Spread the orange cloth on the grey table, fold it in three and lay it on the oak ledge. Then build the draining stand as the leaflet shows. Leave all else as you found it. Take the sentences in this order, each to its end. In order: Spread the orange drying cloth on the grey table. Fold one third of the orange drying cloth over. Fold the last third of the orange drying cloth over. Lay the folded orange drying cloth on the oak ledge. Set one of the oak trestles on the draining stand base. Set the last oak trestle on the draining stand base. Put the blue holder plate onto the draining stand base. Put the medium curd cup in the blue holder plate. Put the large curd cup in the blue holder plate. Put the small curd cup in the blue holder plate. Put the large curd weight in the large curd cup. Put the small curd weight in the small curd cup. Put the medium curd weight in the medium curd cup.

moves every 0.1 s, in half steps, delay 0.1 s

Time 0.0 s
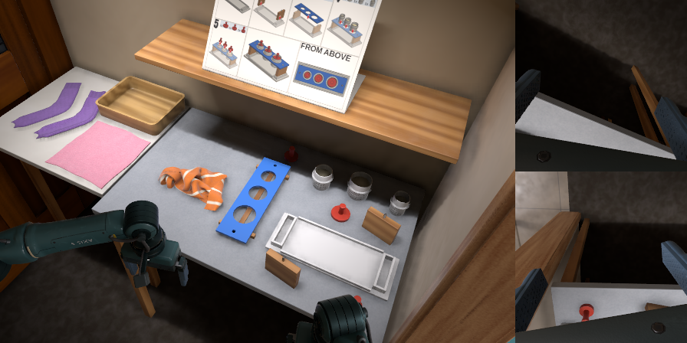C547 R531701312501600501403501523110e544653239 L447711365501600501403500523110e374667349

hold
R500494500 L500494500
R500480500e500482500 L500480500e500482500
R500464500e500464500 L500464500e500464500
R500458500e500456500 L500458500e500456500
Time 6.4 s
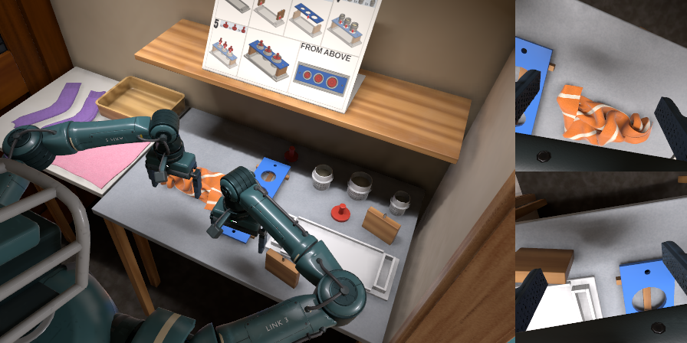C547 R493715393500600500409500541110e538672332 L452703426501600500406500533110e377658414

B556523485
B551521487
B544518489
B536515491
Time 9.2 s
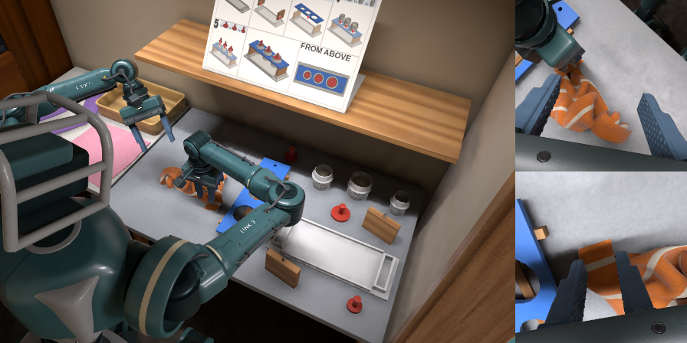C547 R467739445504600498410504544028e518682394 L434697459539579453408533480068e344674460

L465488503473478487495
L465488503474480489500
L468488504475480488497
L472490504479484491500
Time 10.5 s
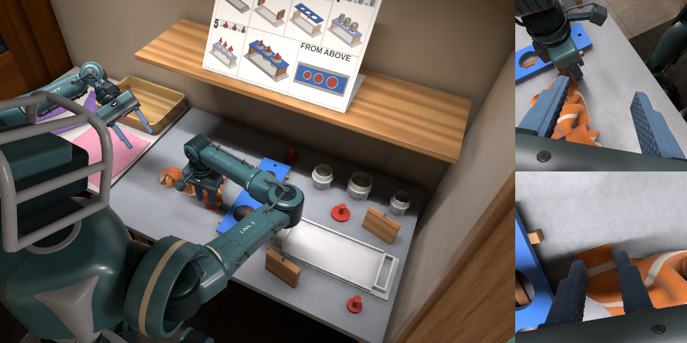C547 R467746446504600498410504544028e518686394 L424693460558560445419535453060e328680455

R499532498
R499512498
hold
hold
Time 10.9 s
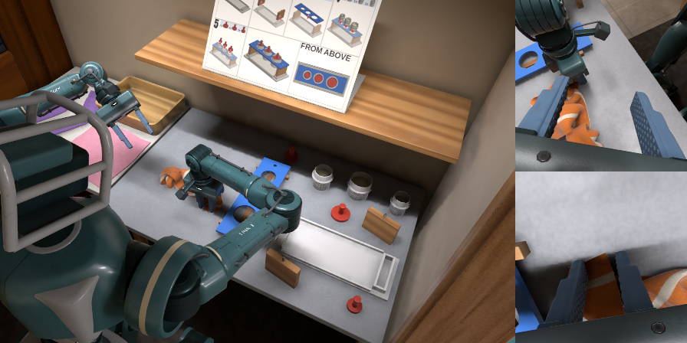C547 R467752445504600498410504544028e517688394 L424693460558560445419535453060e328680455

hold
R500502500
R500504500
hold
R500506500
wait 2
R501506497500500500472
hold
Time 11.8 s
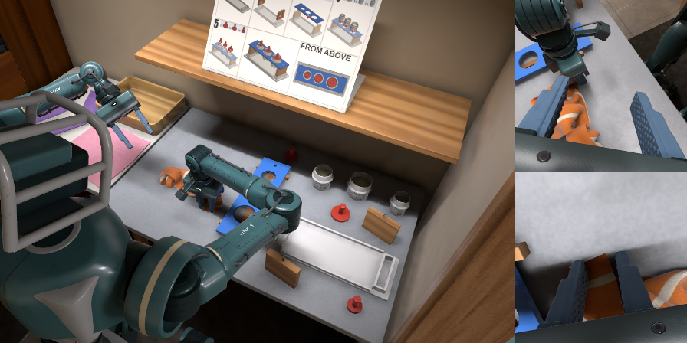C547 R467752445504600498410504544029e517689394 L424693460558560445419535453060e328680455

hold
R499506498498500501500
hold
hold
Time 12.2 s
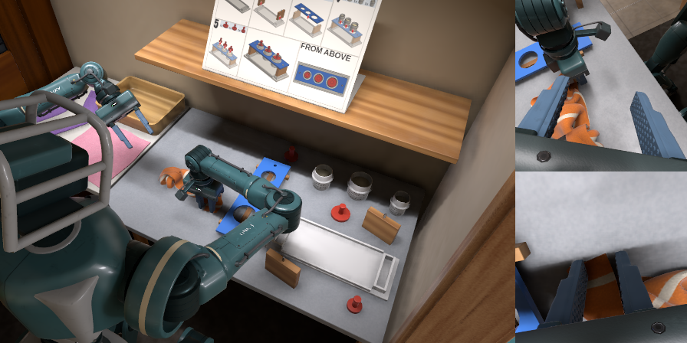C547 R467752445505600498411505544023e517688394 L424693460558560445419535453060e328680455

hold
hold
hold
hold
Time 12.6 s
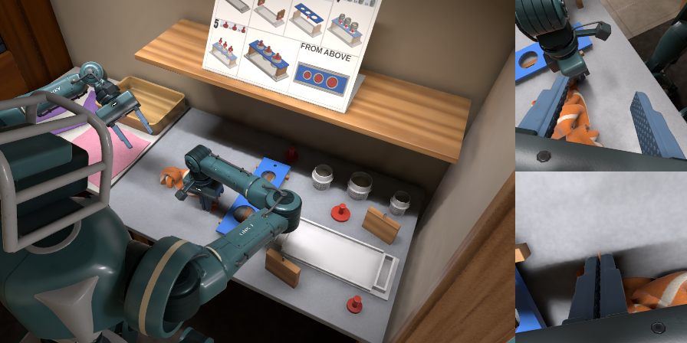C547 R467752445504600498411505544002e517688394 L424693460558560445419535453060e328680455

hold
R500502500 L500500500500498500500
R500480500499498503500 L497498499494494497500
R498454501500496504500 L494494497486488494495
R496426502503492505500 L491490496479484491500
R496412500503486505500 L489488492475480488493
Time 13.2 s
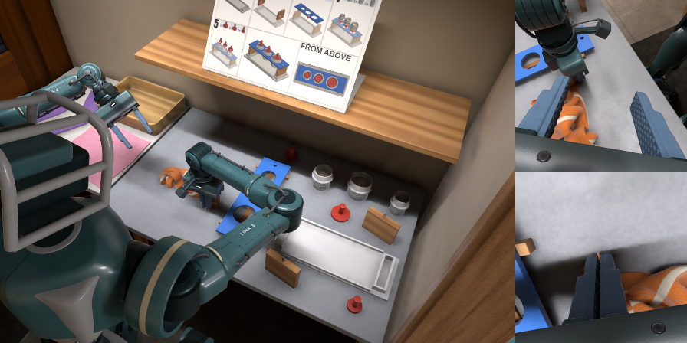C547 R467746445502600499410503543002e519685393 L423693459563555445423534446060e324682453

R496410500503476505500 L487488493473478487500
R495418498499466503500e503456501 L486488494471478488494
R496424497498462501500 L488488495470478487500e454508470
R496426497500462500500 L488486495472478486500
